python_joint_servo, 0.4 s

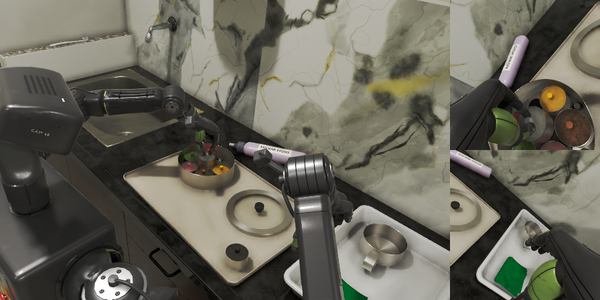R joints 92 76 -51 117 -95 98 -142, 406 -348 239, 0 0 -100, 100 0 0, 96, tips 15 -12 123, 21 106 124, 4 106 125, -13 107 122, -28 104 102. L joints 92 39 -85 85 77 -62 25, 603 143 90, -1 -1 -100, -91 42 0, 0, tips 15 -37 125, 16 -59 126, 7 -45 64, -10 -43 57, -22 -41 52. Torso joints 333. Base. Camera -123 -557 768, 63 54 -55, 68 -73 6
right.servo_j([1.611, 1.328, -0.886, 2.038, -1.653, 1.714, -2.485])
right.gripper.move(0.096)
right.move_thumb(0.015, -0.012, 0.123)
right.move_index(0.021, 0.106, 0.124)
right.move_middle(0.004, 0.106, 0.125)
right.move_ring(-0.013, 0.107, 0.122)
right.move_little(-0.028, 0.104, 0.102)
left.servo_j([1.610, 0.675, -1.487, 1.487, 1.348, -1.079, 0.438])
left.gripper.move(0.000)
left.move_thumb(0.015, -0.037, 0.125)
left.move_index(0.016, -0.059, 0.126)
left.move_middle(0.007, -0.045, 0.064)
left.move_ring(-0.010, -0.043, 0.057)
left.move_little(-0.022, -0.041, 0.052)
torso.move(0.333)
base.move(0.000, 0.000, 0.000)

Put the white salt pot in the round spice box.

left.servo_j([1.560, 0.681, -1.498, 1.498, 1.306, -1.035, 0.453])
left.move_thumb(0.015, -0.041, 0.123)
left.move_index(0.016, -0.055, 0.124)
left.move_ring(-0.011, -0.042, 0.057)
left.move_little(-0.021, -0.041, 0.052)
